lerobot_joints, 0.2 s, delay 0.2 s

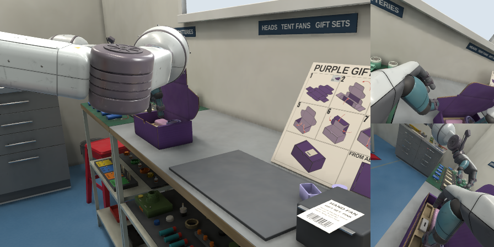R joints 105 37 -76 96 99 -65 -36, 724 -4 109, 0 0 -100, 1 100 0, 55, tips 21 6 153, 21 109 155, 8 55 93. L joints 108 65 -86 105 84 -22 66, 809 200 184, 10 -81 -58, -99 -12 0, 30, tips 22 -33 153, 30 -83 155, 6 -83 154. Torso joints 390. Base. Camera 283 -1086 368, 44 86 -26, 88 -47 -6
{"right_j1.pos": 105.0, "right_j2.pos": 36.5, "right_j3.pos": -75.5, "right_j4.pos": 95.6, "right_j5.pos": 98.7, "right_j6.pos": -65.3, "right_j7.pos": -36.1, "right_grip.pos": 46, "right_thumb_x.pos": 21.0, "right_thumb_y.pos": 6.4, "right_thumb_z.pos": 153.4, "right_index_x.pos": 21.0, "right_index_y.pos": 109.4, "right_index_z.pos": 154.7, "right_middle_x.pos": 8.4, "right_middle_y.pos": 54.7, "right_middle_z.pos": 92.8, "left_j1.pos": 108.4, "left_j2.pos": 65.1, "left_j3.pos": -86.2, "left_j4.pos": 104.6, "left_j5.pos": 84.3, "left_j6.pos": -21.7, "left_j7.pos": 65.6, "left_grip.pos": 25, "left_thumb_x.pos": 21.5, "left_thumb_y.pos": -33.3, "left_thumb_z.pos": 153.1, "left_index_x.pos": 29.7, "left_index_y.pos": -83.5, "left_index_z.pos": 154.9, "left_middle_x.pos": 5.7, "left_middle_y.pos": -83.4, "left_middle_z.pos": 154.2, "t1.pos": 390.4, "forward.pos": 0.0, "left.pos": 0.0, "turn_left.pos": 0.0}

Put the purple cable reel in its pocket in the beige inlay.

{"right_j1.pos": 105.4, "right_j2.pos": 36.5, "right_j3.pos": -75.1, "right_j4.pos": 95.7, "right_j5.pos": 99.0, "right_j6.pos": -66.0, "right_j7.pos": -35.7, "right_grip.pos": 46, "right_thumb_x.pos": 21.1, "right_thumb_y.pos": 6.2, "right_thumb_z.pos": 153.4, "right_index_x.pos": 21.0, "right_index_y.pos": 109.7, "right_index_z.pos": 154.7, "right_middle_x.pos": 8.5, "right_middle_y.pos": 54.3, "right_middle_z.pos": 92.5, "left_j1.pos": 108.4, "left_j2.pos": 65.1, "left_j3.pos": -86.2, "left_j4.pos": 104.6, "left_j5.pos": 84.3, "left_j6.pos": -21.7, "left_j7.pos": 65.6, "left_grip.pos": 25, "left_thumb_x.pos": 21.6, "left_thumb_y.pos": -33.0, "left_thumb_z.pos": 153.2, "left_index_x.pos": 29.6, "left_index_y.pos": -83.7, "left_index_z.pos": 154.9, "left_middle_x.pos": 5.9, "left_middle_y.pos": -83.2, "left_middle_z.pos": 154.6, "t1.pos": 390.5, "forward.pos": 0.0, "left.pos": 0.1, "turn_left.pos": 0.0}
